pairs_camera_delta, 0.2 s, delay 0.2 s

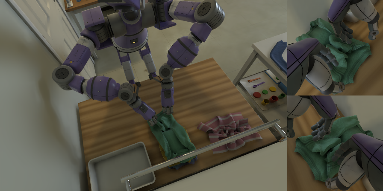R 32 120 868, 11 49 86, 78 49 -38, 43, tips 15 18 124, 21 76 126, 4 76 126, -12 77 122. L 121 66 887, 11 50 86, -2 -87 50, 39, tips 15 -20 124, 21 -74 125, 4 -74 125, -12 -74 121. Base. Camera 872, -11 -49 -86

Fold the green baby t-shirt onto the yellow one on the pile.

R: position x=-1 y=+2 z=+3 rotation rx=+0.2 ry=+0.0 rz=-0.1 grip=-1 thumb thumb_x=+0 thumb_y=+1 thumb_z=+0 index index_x=+0 index_y=-2 index_z=+0 middle middle_x=+0 middle_y=-1 middle_z=+0 ring ring_x=+0 ring_y=-2 ring_z=+0 | L: position x=+1 y=+1 z=+3 rotation rx=-0.1 ry=+0.0 rz=+0.0 grip=-3 thumb thumb_x=+0 thumb_y=-2 thumb_z=+0 index index_x=+0 index_y=+2 index_z=+0 middle middle_x=+0 middle_y=+2 middle_z=+0 ring ring_x=+0 ring_y=+2 ring_z=+0 | base forward=+0 left=+0 turn_left=+0.0
